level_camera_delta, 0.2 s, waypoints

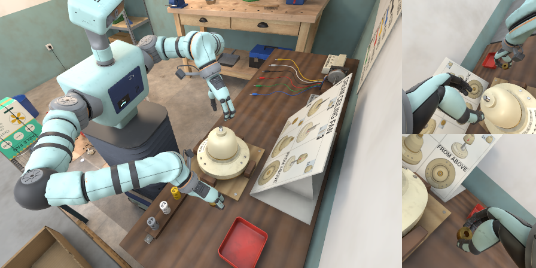R -38 600 275, 9 99 11, 84 -1 -55, 24, tips 13 21 104, 20 57 105, 4 57 105. L 10 415 476, 0 100 1, -58 0 82, 46, tips 13 -10 105, 18 -68 105, 4 -69 105. Base. Camera 646, -9 72 68, 99 13 0

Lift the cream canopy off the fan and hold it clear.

R462542510501500502486t503525491i498486496m500487495 L493557481499501500501t500500500i500500500m500500500 B501500500
